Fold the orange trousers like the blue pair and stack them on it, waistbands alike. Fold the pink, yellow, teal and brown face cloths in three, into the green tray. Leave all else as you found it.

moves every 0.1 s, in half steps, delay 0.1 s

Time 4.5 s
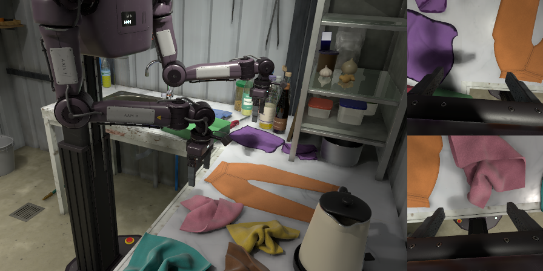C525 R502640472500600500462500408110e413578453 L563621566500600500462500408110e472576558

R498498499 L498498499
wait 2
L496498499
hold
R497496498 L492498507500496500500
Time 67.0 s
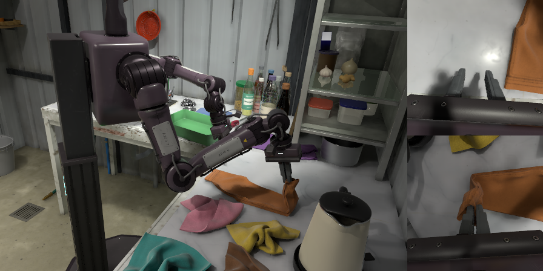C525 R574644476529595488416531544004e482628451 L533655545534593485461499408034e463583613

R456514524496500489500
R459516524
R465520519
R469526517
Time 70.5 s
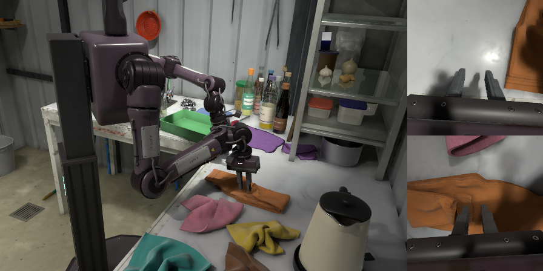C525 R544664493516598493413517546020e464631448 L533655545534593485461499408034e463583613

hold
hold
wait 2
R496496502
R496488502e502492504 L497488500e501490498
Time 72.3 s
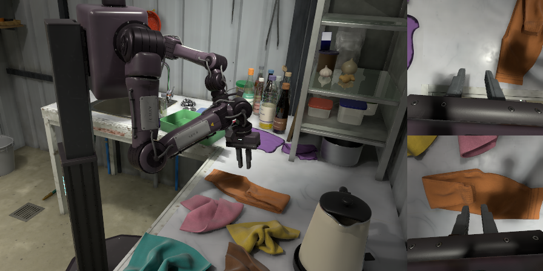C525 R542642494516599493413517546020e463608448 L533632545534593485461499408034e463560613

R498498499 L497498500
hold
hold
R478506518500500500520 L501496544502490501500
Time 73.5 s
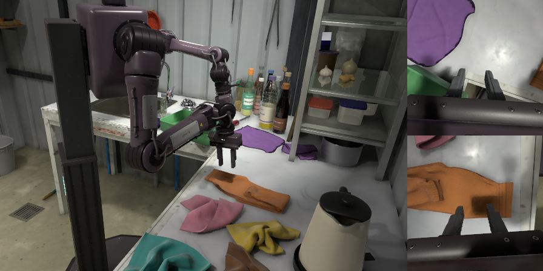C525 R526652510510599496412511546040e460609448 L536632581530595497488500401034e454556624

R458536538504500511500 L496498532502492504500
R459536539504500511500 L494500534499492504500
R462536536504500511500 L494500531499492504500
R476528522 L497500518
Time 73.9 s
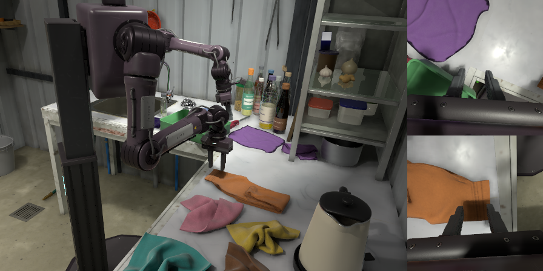C525 R517660519502600498411502546040e456610455 L536632588527596498495500400034e453555625

R489522507502498501500 L498498503
R497518498
R500516497
R498518499
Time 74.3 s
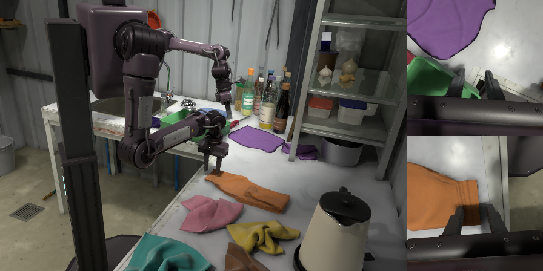C525 R515665520500600499411500546040e453611457 L535632590526596499496500400034e453555625

R498516499
R498508499
R498504499 L498498499
hold
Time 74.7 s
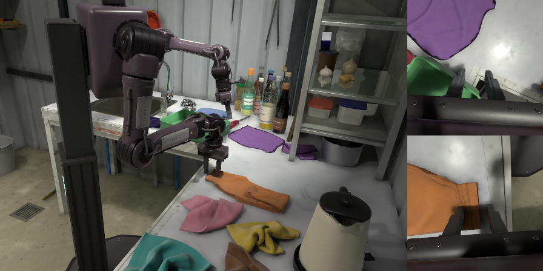C525 R515668520501600499411501546040e452611458 L535632590526596499496500400034e453555625

hold
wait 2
L501498496
R498504499502500501500
hold
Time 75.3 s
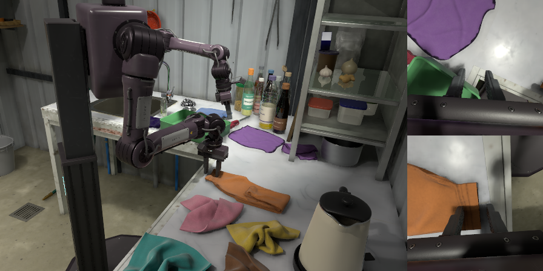C525 R515668520501600499411501546040e452611458 L536632589526596499496500400034e453555625

hold
R501504498496500489497
R501506498492500481500
R502504497494500488500
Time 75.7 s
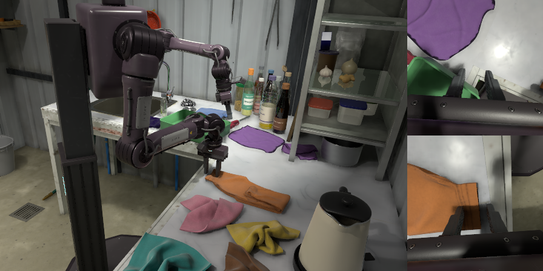C525 R515668521506600497411507546040e456610454 L536632589526596499496500400034e453555625

R501502496498500496497
R501502496
R501502496500500500497
R501502496
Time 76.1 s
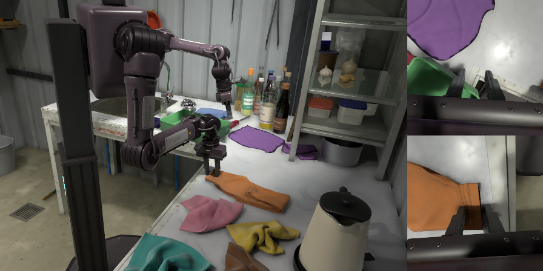C525 R516668520510599496412511546031e458610452 L536632589526596499496500400034e453555625

R501502496500500500497
R502502497
R501502496502500501497
R501502496
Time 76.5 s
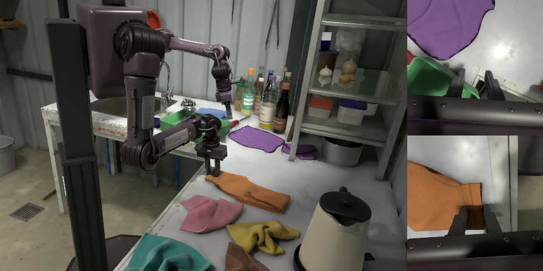C525 R517668520510599496412511546025e457610453 L536632589526596499496500400034e453555625

R501502496499500502497
hold
R501502496500500500497
R504502495
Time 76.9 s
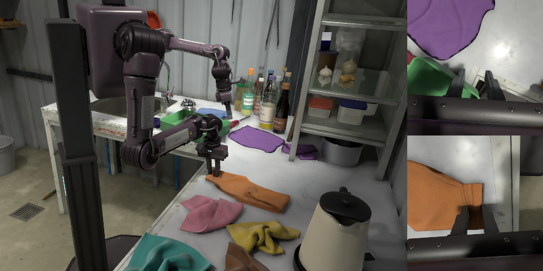C525 R517668520510599496412511545020e457610453 L536632589526596499496500400034e453555625

R502502497500502500497
R501502496
R501502496500500500497
R501502496
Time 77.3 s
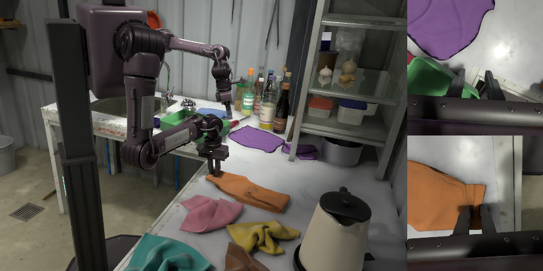C525 R518668519510599496412511546014e457610453 L536632589526596499496500400034e453555625

R501502496499500502497
hold
R501502496500500500497
hold
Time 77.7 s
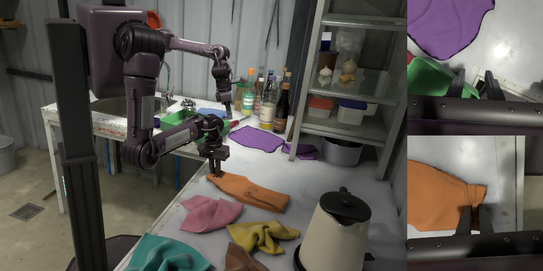C525 R519668519510599496412511546009e457610453 L536632589526596499496500400034e453555625

hold
hold
R500502497500500500495
R500502497500500500495
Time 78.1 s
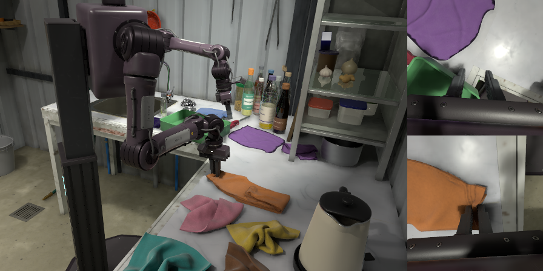C525 R519668519510599496412511546005e457610453 L536632589526596499496500400034e453555625

R500502497
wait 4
R504486495500500503500
R508472493502500507500
R509466495502500507500
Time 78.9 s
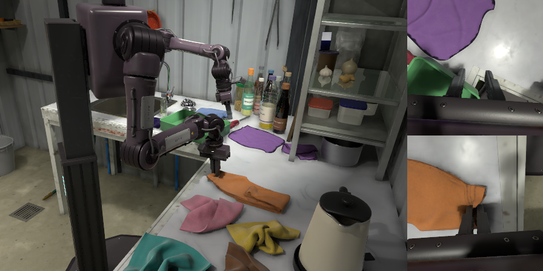C525 R520665518509600496412509546005e457610454 L536632589526596499496500400034e453555625

R509464495504500505500
R517460491
R523460487
R525460484
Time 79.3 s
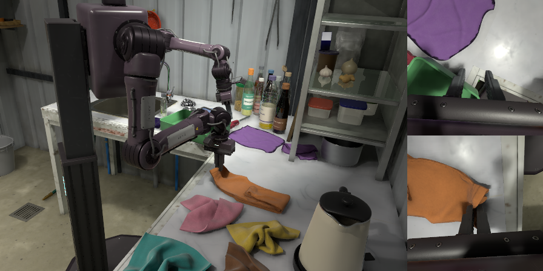C525 R523657516505600498411506546005e460610454 L536632589526596499496500400034e453555625

R526460482499500502500
R528458484
R528460484e518500509
R531470483
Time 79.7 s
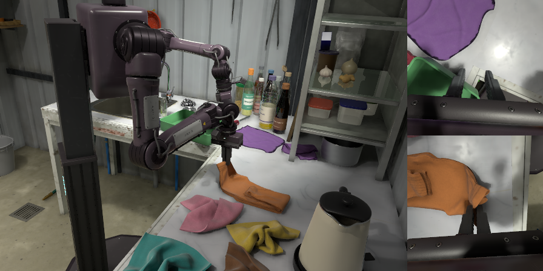C525 R530649513505600498411505546005e464610455 L536632589526596499496500400034e453555625

R533478480
R537482478
R538484477
R537484478
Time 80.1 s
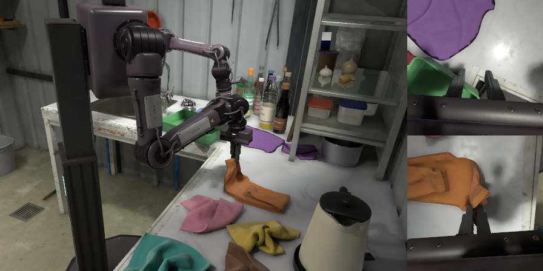C525 R538644509505600498411505546005e467610457 L536632589526596499496500400034e453555625

R539482479
R537482478
R533482480
R520490487
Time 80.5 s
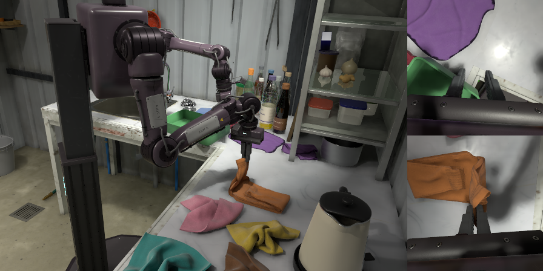C525 R546640504504600498411505546005e472610460 L536632589526596499496500400034e453555625

hold
R498498499
hold
hold
hold
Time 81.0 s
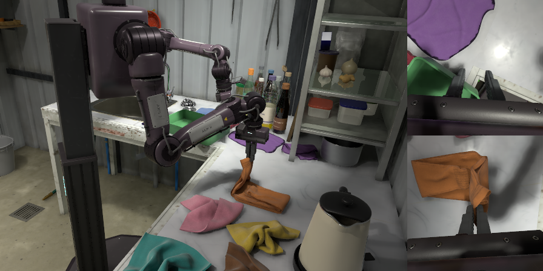C525 R548640503505600498411505546005e473610460 L536632589526596499496500400034e453555625

R498500499
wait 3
R517502488500500503500
R536506480502500507500
R543508477504500508500
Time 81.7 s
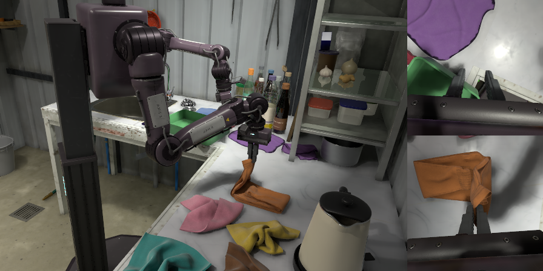C525 R552641500502600499411502546005e475610463 L536632589526596499496500400034e453555625

R541508476504500508500
R541506476504500508500
R538508477504500505500
R534514479502500507500
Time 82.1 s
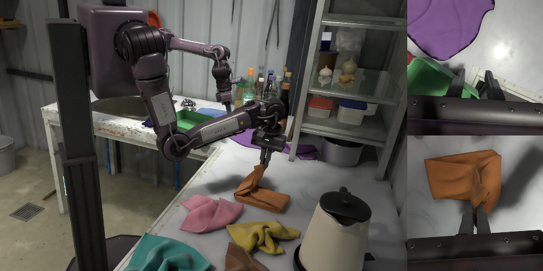C525 R562643495496600502411495546005e481608469 L536632589526596499496500400034e453555625

R532520482504500508500
R532522482504500508500
R532524482504500508500
R532524482504500508500
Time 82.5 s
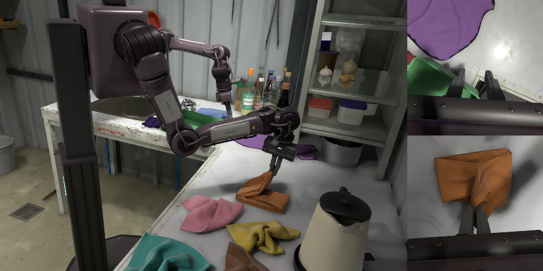C525 R570648491488599505412487546005e489605473 L536632589526596499496500400034e453555625

R529524482504500508500
R526530482504502508500
R525538484504502508500
R524540486504500508500
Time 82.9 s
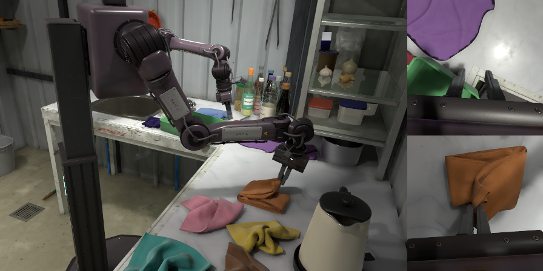C525 R577656488481598508413479546005e497601477 L536632589526596499496500400034e453555625

R521536486502500507500
R511522493
hold
hold
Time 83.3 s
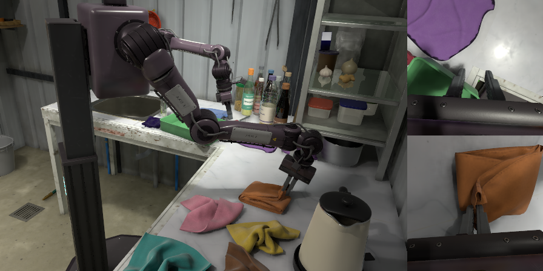C525 R580661486478597509414476545005e502597478 L536632589526596499496500400034e453555625

R497496500
hold
hold
R502500497500500497500
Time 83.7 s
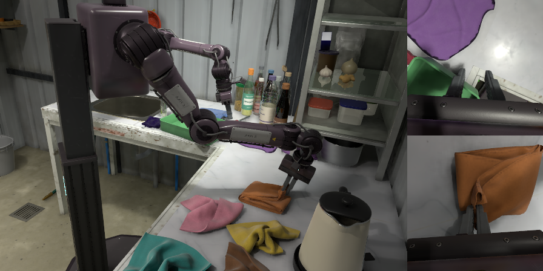C525 R580661486478597509414476545005e502597478 L536632589526596499496500400034e453555625

R505502496498500493500
R502502497
hold
hold
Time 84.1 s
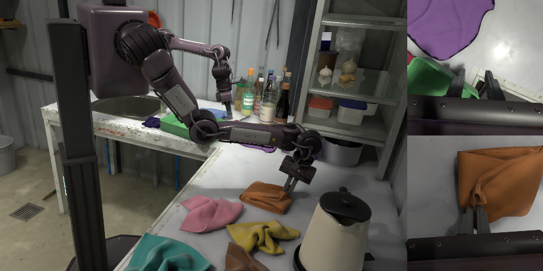C525 R581662485481598508413479546005e502597478 L536632589526596499496500400034e453555625

hold
R497496500500500500515
hold
hold
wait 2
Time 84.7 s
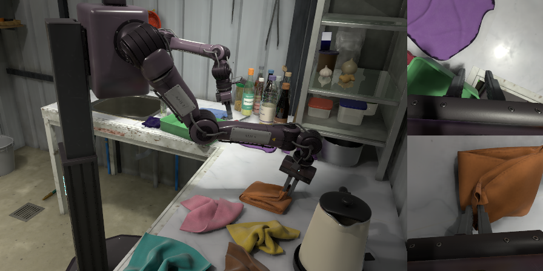C525 R581662485481598508413479546020e502597478 L536632589526596499496500400034e453555625

hold
R501498498500500497500
R508498493498500496500
R512498491498500496500
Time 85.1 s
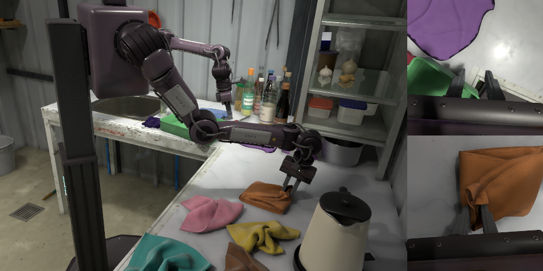C525 R582662485482598507413481546020e502597477 L536632589526596499496500400034e453555625

R515498491498500496500
R516498489498500493500
R516498489498500493500
R513496490498500496500
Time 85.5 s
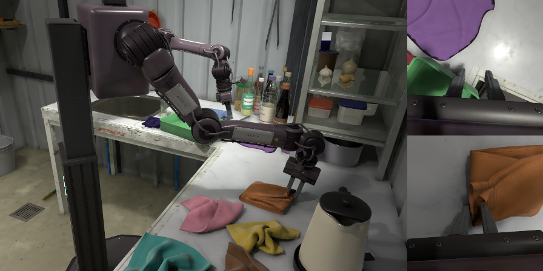C525 R586662482486599506412485546020e504596477 L536632589526596499496500400034e453555625

R515496491496500495500
R515498491498500493500
R515498491499500494500
R511484493498500493500
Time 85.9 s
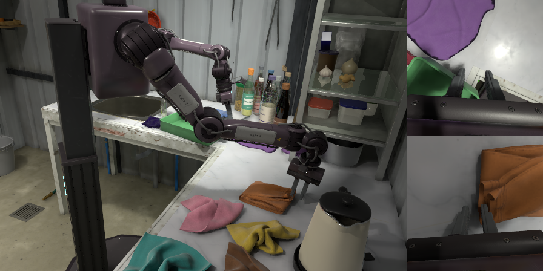C525 R590662480490599504412489546020e506594476 L536632589526596499496500400034e453555625

R502458494496500489500
R486446495494498488500
R467450497494496488500
R455456496496496489500
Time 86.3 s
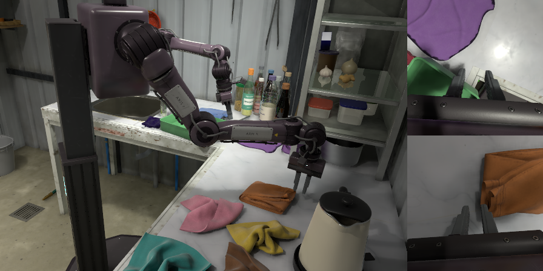C525 R588652479498600501411498545020e499600473 L536632589526596499496500400034e453555625

R452458496496496489500
R454458497495496491500
R455458496495496491500
R465468496496496492500
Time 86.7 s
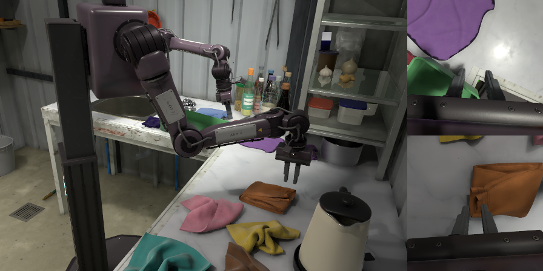C525 R578643478507600497410508542020e488606466 L536632589526596499496500400034e453555625

R481486498
hold
hold
hold
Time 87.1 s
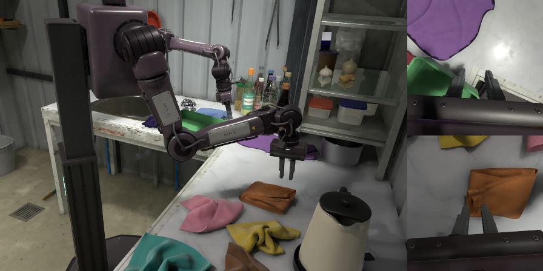C525 R576642478508600496409509541020e486607465 L536632589526596499496500400034e453555625

hold
R482492501497486498525
R466488501496470495500
R460486502495464494500
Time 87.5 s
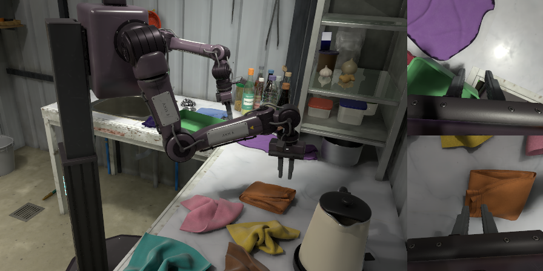C525 R573640478511599496405511531020e482608463 L536632589526596499496500400034e453555625

R462486503495464494500
R463488502495466494500e458510498
R463488502495466494500
R462488503495466494500
